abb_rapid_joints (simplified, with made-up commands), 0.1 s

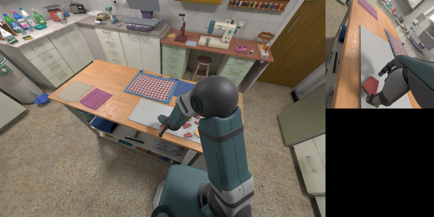R joints -44 33 132 -23 -8, 389 329 40, 8 -4 -100, 64 77 2, 36, tips 15 12 125, 15 82 125, 6 44 74. Torso joints 709. Base. Head 19 53. Camera 10 197 772, 57 20 -80, 33 -94 0
MoveAbsJ [-43.7,32.7,131.6,-22.9,-8.1], v10, fine, tool0;
g_MoveTo 36.5;
Set_thumb [15.3,11.5,124.5];
Set_index [15.3,82.2,125.4];
Set_middle [6.3,43.7,74.2];
Set_torso [708.5];
Set_base [0.0,0.0,0.0];
Set_head [19.3,53.1];

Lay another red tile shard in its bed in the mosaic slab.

MoveAbsJ [-43.7,33.6,131.1,-23.4,-8.0], v40, fine, tool0;
g_MoveTo 33.6;
Set_thumb [15.3,14.5,124.5];
Set_index [15.3,79.2,125.4];
Set_middle [6.5,43.7,73.9];
Set_base [-0.1,0.0,0.0];
